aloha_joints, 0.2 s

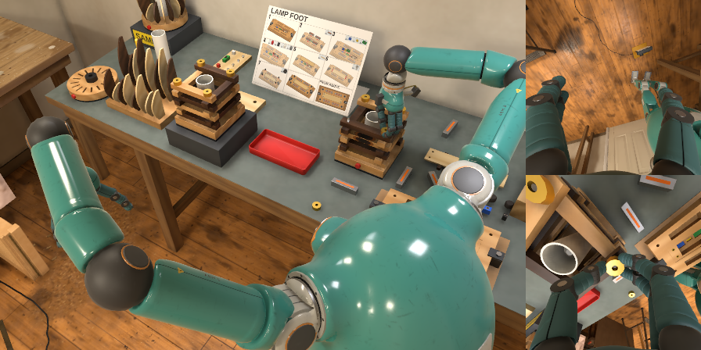R joints 112 97 -96 111 108 -84 -130, 401 -376 184, -1 0 -100, -97 26 1, 15, tips 0 -17 145, 12 15 146, -12 16 146. L joints -6 137 19 77 135 -95 94, 401 457 358, 0 -1 -100, 0 -100 1, 126, tips 0 75 145, 12 -74 147, -12 -74 147. Torso joints 471. Base. Camera -316 449 1112, 60 -34 -73, -53 -84 -5
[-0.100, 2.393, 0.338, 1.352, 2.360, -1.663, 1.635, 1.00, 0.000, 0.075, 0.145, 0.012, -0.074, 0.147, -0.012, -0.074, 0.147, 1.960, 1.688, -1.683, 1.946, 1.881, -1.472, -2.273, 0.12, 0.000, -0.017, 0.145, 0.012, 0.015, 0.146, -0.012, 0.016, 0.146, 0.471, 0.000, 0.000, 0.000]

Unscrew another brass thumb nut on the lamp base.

[-0.104, 2.394, 0.338, 1.351, 2.361, -1.661, 1.633, 1.00, 0.000, 0.075, 0.145, 0.012, -0.074, 0.147, -0.012, -0.074, 0.147, 1.934, 1.683, -1.652, 1.947, 1.877, -1.477, -2.761, 0.00, 0.000, 0.001, 0.138, 0.012, 0.003, 0.142, -0.012, 0.003, 0.141, 0.471, 0.000, 0.000, 0.000]
